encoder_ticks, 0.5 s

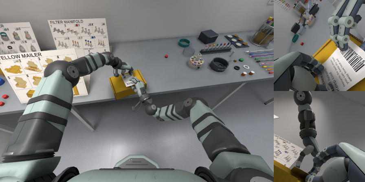R joints 68 8 35 69 -84 40 -93, 580 31 904, 75 56 -36, 43 0 90, 28, tips 12 16 104, 19 56 105, 5 56 105, -9 34 55. L joints 100 5 22 49 -12 -32 -55, 658 62 887, 1 -1 -100, -52 86 -2, 33, tips 12 -16 104, 18 -62 105, 3 -62 105, -11 -63 102. Torso joints 743. Base. Head 0 55. Camera 126 0 1466, 57 0 -82, 0 -100 0
2826,2137,2441,2835,1094,2505,985,28,12,16,104,19,56,105,5,56,105,-9,34,55,3190,2101,2301,2608,1908,1679,1424,33,12,-16,104,18,-62,105,3,-62,105,-11,-63,102,743,0,0,2048,2048,2674

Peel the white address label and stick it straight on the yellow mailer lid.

2811,2161,2476,2869,1089,2471,941,26,14,18,105,19,56,105,5,56,105,-9,34,55,3183,2102,2302,2602,1906,1679,1422,30,11,-19,104,18,-63,105,3,-62,105,-11,-63,102,743,0,0,2048,2048,2673
